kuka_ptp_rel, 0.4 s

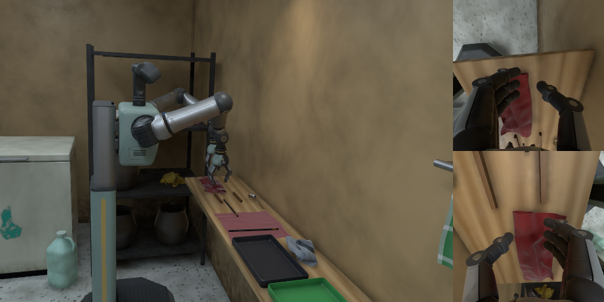R joints 117 10 -121 106 -57 17 6, 475 -14 69, 2 2 -100, -100 2 -2, 51, tips 0 -35 145, 23 34 147, 0 33 147, -23 34 147. L joints 114 42 -122 110 -67 10 -33, 515 228 66, 4 -3 -100, 99 -15 5, 27, tips 0 23 145, 23 -22 147, 0 -22 147, -23 -22 147. Torso joints 708. Base. Camera -90 -1903 691, 29 93 -23, 96 -29 6

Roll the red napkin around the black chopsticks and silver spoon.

R: PTP_REL {A1 -0.66, A2 0.85, A3 -0.07, A4 1.75, A5 0.90, A6 -2.77, A7 0.82}
R: GRIP(39.6)
R: SET_thumb({thumb_x 0.0, thumb_y 4.9, thumb_z -0.2})
R: SET_index({index_x 0.0, index_y -5.3, index_z -0.3})
R: SET_middle({middle_x 0.0, middle_y -5.3, middle_z -0.3})
R: SET_ring({ring_x 0.0, ring_y -5.3, ring_z -0.3})
L: PTP_REL {A1 -1.30, A2 -3.60, A3 4.15, A4 8.73, A5 1.02, A6 -5.94, A7 17.28}
L: GRIP(34.1)
L: SET_thumb({thumb_x 0.0, thumb_y 1.1, thumb_z 0.0})
L: SET_index({index_x 0.0, index_y -1.0, index_z 0.0})
L: SET_middle({middle_x 0.0, middle_y -2.2, middle_z 0.0})
L: SET_ring({ring_x 0.0, ring_y -1.5, ring_z 0.0})
